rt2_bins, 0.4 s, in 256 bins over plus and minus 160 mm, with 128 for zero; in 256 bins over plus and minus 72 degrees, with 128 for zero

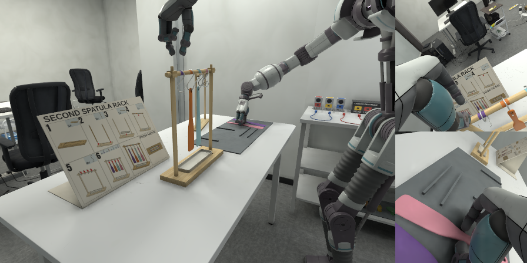R 543 -361 5, 1 3 -100, 25 97 3, 10, tips 24 36 133, 26 80 135, 9 54 93. L 695 375 450, 0 0 -100, -98 19 0, 7, tips 22 -38 153, 24 -77 155, 8 -54 93. Base. Camera 420 1089 420, 27 -91 -30, -96 -28 -1

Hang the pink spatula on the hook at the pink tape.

0 128 128 127 128 128 128 243 128 131 128 128 124 128 128 128 128 128 128 128 128 128 128 242 128 128 128 128 128 128 128 128 128 128 128 128
